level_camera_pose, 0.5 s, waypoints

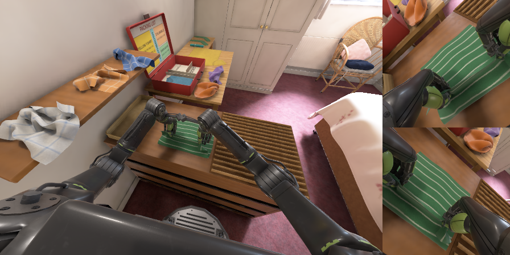R 46 573 377, -13 94 -31, 20 33 92, 0, tips 14 47 124, 21 54 127, 3 51 126, -12 47 122, -28 49 109. L -111 574 426, -8 94 -33, -36 -34 -87, 0, tips 16 -46 122, 22 -56 125, 3 -53 124, -13 -50 122, -28 -52 109. Base. Head 12 50. Camera 1314, 0 77 64, 100 0 0
R511643344487594469520533592000t500500500i500500500m500500500r500500500l500500500 L472643356492594467464466413000t500500500i500500500m500500500r500500500l500500500 B500500500 E500500

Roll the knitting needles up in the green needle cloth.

R512644345487593466520536591000t504520491i499482493m501493497 L472644357491593464464464414000t501488494i499511496m500503499r500499500 E499500
